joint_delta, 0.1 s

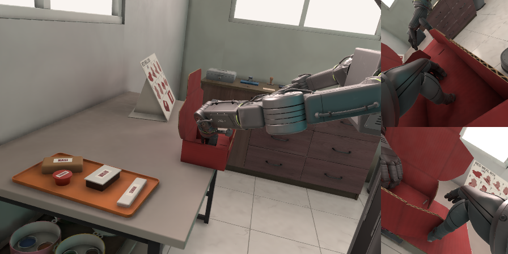R joints 47 56 -78 114 0 -44 92, 532 -152 852, 35 28 -89, 93 3 37, 81, tips 13 -12 102, 18 88 105, 3 90 106, -10 90 102, -23 87 86. L joints 74 26 -97 70 115 -48 -63, 542 41 815, 1 -1 -100, 2 100 -1, 45, tips 13 -10 104, 17 -68 105, 3 -68 105, -10 -68 102, -24 -70 92. Torso joints 711. Base. Camera 407 1018 1261, 21 -92 -34, -96 -26 12

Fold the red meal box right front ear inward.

R575451474425664517437499t500501501i500501500m500500500r500500500l500501499 L487491498480500501488485t500494500i501499500m500499501r500500500 T499 B500500500
